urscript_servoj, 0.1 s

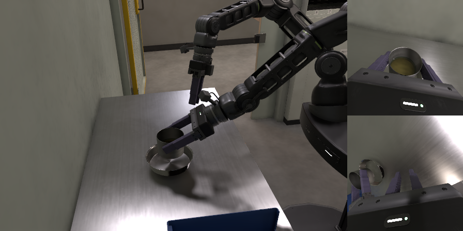R joints 34 34 57 90 -42 63 60, 596 -147 1023, 23 23 -94, -47 -82 -32, 26. L joints -52 44 -44 106 17 -15 -3, 712 50 1001, 86 -8 -50, -9 -100 0, 82. Torso joints 545. Camera 750 789 1514, -7 -86 -50, -99 11 -5
servoj([0.5991, 0.5932, 0.9931, 1.5724, -0.7404, 1.1055, 1.0519]) # right
rq_move(195) # right
servoj([-0.9099, 0.7667, -0.7596, 1.8532, 0.3004, -0.2547, -0.0560]) # left
rq_move(65) # left
set_torso([0.545])

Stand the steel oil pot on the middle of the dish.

servoj([-0.8849, 0.7910, -0.7375, 1.8422, 0.2958, -0.2736, -0.0470]) # left
rq_move(87) # left
